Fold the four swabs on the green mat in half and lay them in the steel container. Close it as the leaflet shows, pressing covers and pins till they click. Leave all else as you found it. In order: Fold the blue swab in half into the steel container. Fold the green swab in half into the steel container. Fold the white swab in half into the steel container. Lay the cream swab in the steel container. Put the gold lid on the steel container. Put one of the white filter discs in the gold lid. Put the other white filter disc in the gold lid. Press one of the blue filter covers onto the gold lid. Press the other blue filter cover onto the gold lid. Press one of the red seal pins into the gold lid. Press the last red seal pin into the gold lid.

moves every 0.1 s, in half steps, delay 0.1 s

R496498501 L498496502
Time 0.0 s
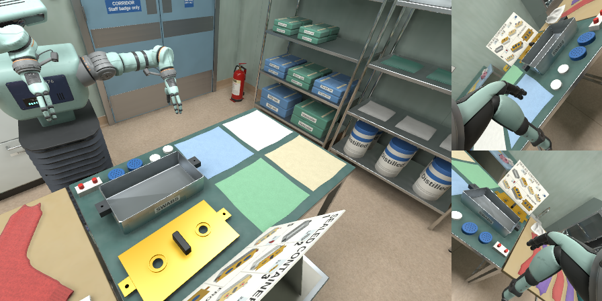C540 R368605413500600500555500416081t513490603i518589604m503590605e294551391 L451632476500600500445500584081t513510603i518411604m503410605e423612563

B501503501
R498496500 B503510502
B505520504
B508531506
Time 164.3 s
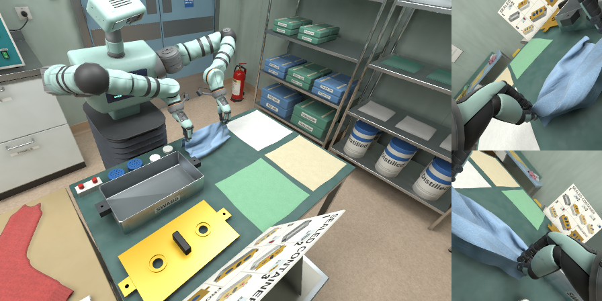C540 R469652448501600500564500423000t511532603i518541605m503546603e406578416 L506652479500600499436501577000t513468605i517458605m503460606e505585567

hold
hold
R496496501
hold
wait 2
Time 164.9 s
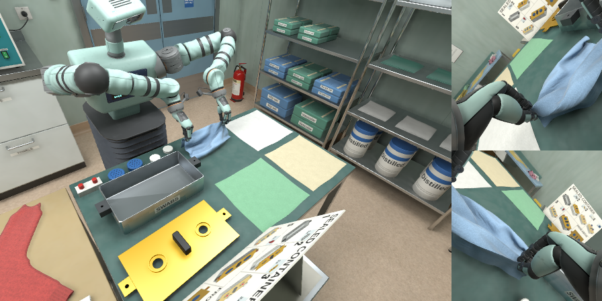C540 R469652448501600500564500423000t511532603i518541605m503546603e406578416 L506652479500600499436501577000t513468605i517458605m503460606e505585567

hold
R498490498 L498488500
R499480496 L498478498
R501468496 L501468496
R501460494 L503460494
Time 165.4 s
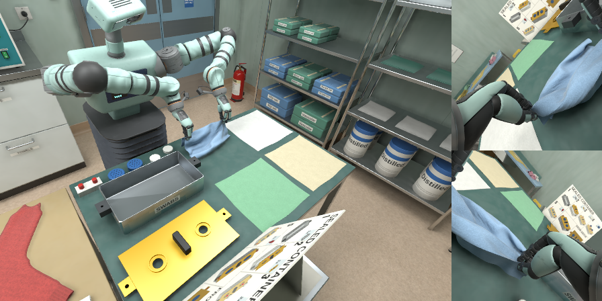C540 R469649447501600500564500423000t511532603i518541605m503546603e405577416 L506649478500600499436501577000t513468605i517458605m503460606e505584567

R503450492 L505450493
R504442490 L505442493
R504438489 L505440493
R502440488 L504438490
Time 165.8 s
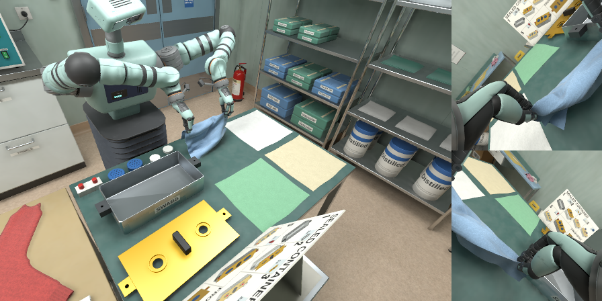C540 R470638446501600500564500423000t511532603i518541605m503546603e402571416 L508638477500600499436501577000t513468605i517458605m503460606e504582568

R500440488e486480500 L502438490
R498440487e484482497 L500440490
R496440487 L496440487
R492442486 L492442486e501482482
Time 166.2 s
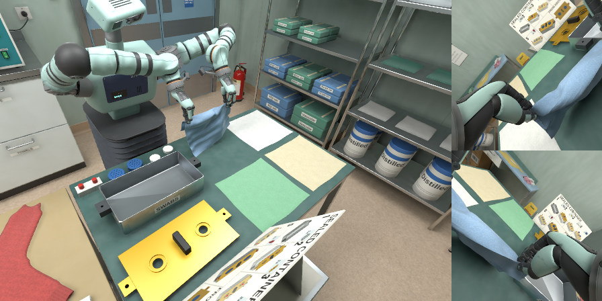C540 R471625443501600500564500423000t511532603i518541605m503546603e398565416 L509625474500600499436501577000t513468605i517458605m503460606e504580567

R490440486 L492440486
R490442486 L490440486
R492448488 L490450488
R492458488 L492458490
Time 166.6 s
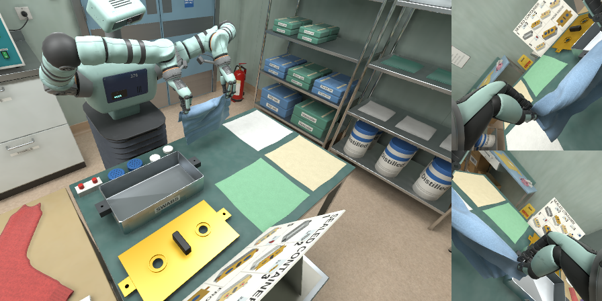C540 R470613440501600500564500423000t511532603i518541605m503546603e393559416 L507613471500600499436501577000t513468605i517458605m503460606e504576564

R493468493 L493468493
R495476495 L495476495
L496486497
R496494499
